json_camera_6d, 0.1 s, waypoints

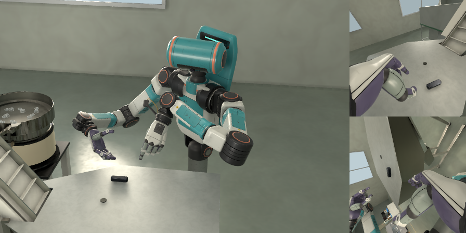R -279 123 1894, 85 -2 -53, -5 99 -10, 93, tips 15 -10 122, 21 103 119, 4 105 123, -13 105 119, -28 101 98. L -122 138 1665, -44 77 46, 10 -46 88, 21, tips 15 -20 122, 15 -75 123, 6 -36 87, -9 -31 78, -19 -33 70. Camera 2229, 2 -89 -46
{"right": {"position": [-0.279, 0.123, 1.894], "rotation": [-0.527, -0.113, -0.842, -0.046, 0.994, -0.104], "gripper": 0.093, "thumb": [0.015, -0.010, 0.122], "index": [0.021, 0.103, 0.119], "middle": [0.004, 0.105, 0.123], "ring": [-0.013, 0.105, 0.119], "little": [-0.028, 0.101, 0.098]}, "left": {"position": [-0.122, 0.138, 1.665], "rotation": [-0.894, -0.431, -0.124, 0.101, -0.463, 0.881], "gripper": 0.021, "thumb": [0.015, -0.020, 0.122], "index": [0.015, -0.075, 0.123], "middle": [0.006, -0.036, 0.087], "ring": [-0.009, -0.031, 0.078], "little": [-0.019, -0.033, 0.070]}}

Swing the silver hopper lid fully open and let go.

{"right": {"position": [-0.276, 0.134, 1.889], "rotation": [-0.532, -0.120, -0.838, -0.055, 0.993, -0.108], "gripper": 0.093, "thumb": [0.015, -0.010, 0.122], "index": [0.021, 0.103, 0.119], "middle": [0.004, 0.105, 0.123], "ring": [-0.013, 0.105, 0.119], "little": [-0.028, 0.101, 0.098]}, "left": {"position": [-0.139, 0.151, 1.673], "rotation": [-0.894, -0.432, -0.123, 0.103, -0.463, 0.881], "gripper": 0.020, "thumb": [0.015, -0.020, 0.122], "index": [0.016, -0.075, 0.123], "middle": [0.006, -0.036, 0.086], "ring": [-0.009, -0.031, 0.077], "little": [-0.018, -0.033, 0.070]}}
